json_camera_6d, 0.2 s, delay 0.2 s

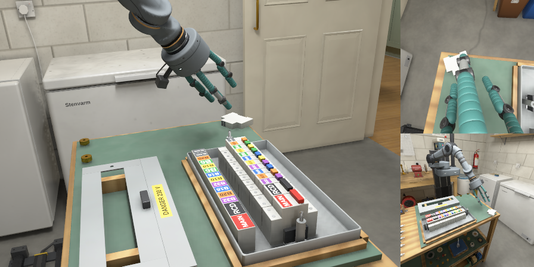R 59 -100 994, 55 52 65, 80 -12 -58, 66. Base. Camera 428, -5 -92 -40
{"arm": {"position": [0.059, -0.100, 0.994], "rotation": [0.222, -0.846, 0.484, 0.803, -0.124, -0.583], "gripper": 0.066}, "base": [0.000, 0.000, 0.000]}

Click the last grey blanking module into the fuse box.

{"arm": {"position": [0.057, -0.069, 1.040], "rotation": [0.099, -0.876, 0.472, 0.826, -0.192, -0.530], "gripper": 0.066}, "base": [0.000, 0.000, 0.000]}
